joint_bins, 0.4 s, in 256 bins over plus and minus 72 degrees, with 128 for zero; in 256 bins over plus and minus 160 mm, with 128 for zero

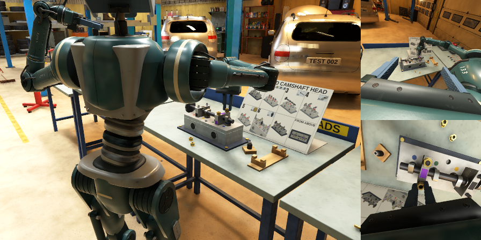R joints 78 34 -79 78 -100 92 -139, 546 -194 156, -1 1 -100, -3 100 1, 16. L joints 17 67 61 132 -47 88 7, 239 270 531, 55 -77 -31, -81 -58 0, 110. Torso joints 486. Base. Camera -661 -530 554, 84 41 -35, 43 -90 -1

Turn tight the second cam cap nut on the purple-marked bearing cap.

127 127 130 128 127 130 170 21 128 128 128 128 128 128 128 255 128 128 128 128
